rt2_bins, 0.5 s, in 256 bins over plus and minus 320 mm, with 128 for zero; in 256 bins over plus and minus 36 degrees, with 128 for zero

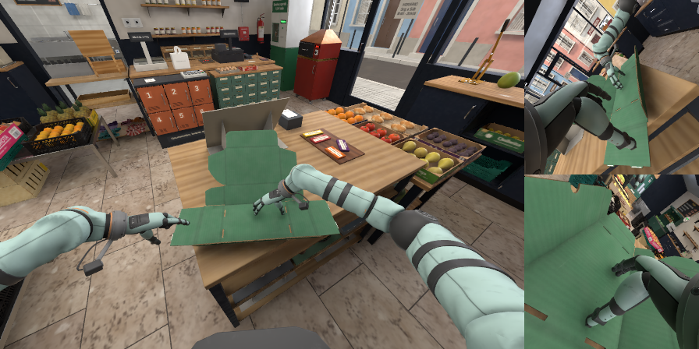R 508 -57 874, 1 2 -100, 7 100 2, 81, tips 13 -11 103, 18 89 104, 4 90 106. L 391 228 968, 18 -27 -95, -42 85 -32, 55, tips 13 7 104, 13 -84 105, 5 -37 63. Base. Camera 124 -5 1417, 74 -5 -67, -6 -100 1

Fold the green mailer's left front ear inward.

0 128 128 128 128 128 128 0 128 128 128 128 128 128 128 128 128 115 127 101 134 105 115 156 128 125 124 128 131 124 128 128 128 128 128 128
